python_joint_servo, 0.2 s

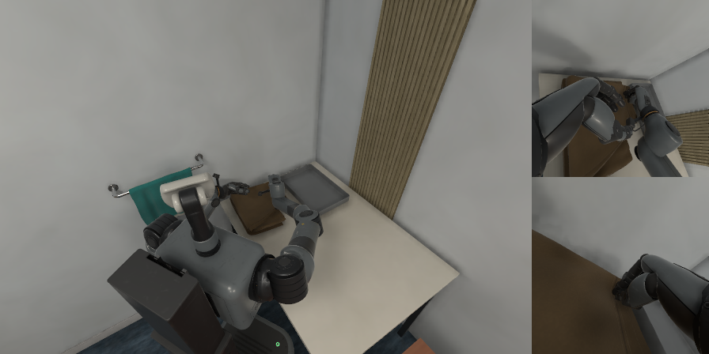R joints 73 10 -96 49 10 -20 90, 723 166 53, 34 20 -92, 78 49 40, 0, tips 15 45 122, 24 49 124, 6 50 124, -13 47 121. L joints -11 19 -1 139 30 -66 96, 521 202 192, 47 -83 -29, -71 -55 44, 40, tips 17 -19 124, 26 -75 125, 6 -75 125, -15 -75 121. Torso joints 559. Base. Camera -212 -367 1034, 65 40 -64, 47 -88 -8
right.servo_j([1.276, 0.177, -1.668, 0.855, 0.183, -0.353, 1.564])
right.gripper.move(0.000)
right.move_thumb(0.015, 0.045, 0.122)
right.move_index(0.024, 0.049, 0.124)
right.move_middle(0.006, 0.050, 0.124)
right.move_ring(-0.013, 0.047, 0.121)
left.servo_j([-0.185, 0.333, -0.024, 2.432, 0.516, -1.147, 1.676])
left.gripper.move(0.040)
left.move_thumb(0.017, -0.019, 0.124)
left.move_index(0.026, -0.075, 0.125)
left.move_middle(0.006, -0.075, 0.125)
left.move_ring(-0.015, -0.075, 0.121)
torso.move(0.559)
base.move(0.000, 0.000, 0.000)

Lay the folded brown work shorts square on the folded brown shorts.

right.servo_j([1.278, 0.140, -1.666, 0.803, 0.208, -0.338, 1.541])
right.move_thumb(0.022, 0.075, 0.104)
right.move_index(0.022, 0.027, 0.114)
right.move_middle(0.006, 0.040, 0.119)
left.servo_j([-0.184, 0.334, -0.024, 2.430, 0.518, -1.147, 1.676])
left.move_thumb(0.017, -0.018, 0.124)
